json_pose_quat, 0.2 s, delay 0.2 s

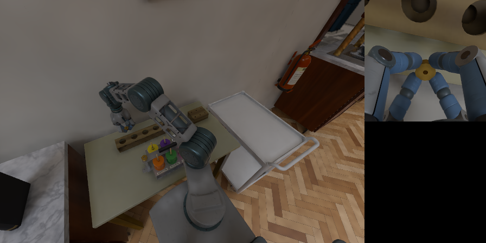R 650 162 69, 1 0 -100, 55 84 0, 21, tips 0 -19 157, 20 0 157, 0 21 158, -20 0 157. Base. Camera 8 125 754, 57 -32 -76, -49 -87 0
{"arm": {"position": [0.650, 0.162, 0.069], "rotation": [0.004, 0.286, 0.958, 0.000], "gripper": 0.021, "thumb": [0.000, -0.019, 0.157], "index": [0.020, 0.000, 0.157], "middle": [0.000, 0.021, 0.158], "ring": [-0.020, 0.000, 0.157]}, "base": [0.000, 0.000, 0.000]}

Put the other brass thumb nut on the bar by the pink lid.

{"arm": {"position": [0.571, 0.086, 0.129], "rotation": [-0.001, 0.043, 0.999, 0.000], "gripper": 0.006, "thumb": [0.000, -0.010, 0.153], "index": [0.007, 0.000, 0.151], "middle": [0.000, 0.008, 0.152], "ring": [-0.009, 0.000, 0.151]}}
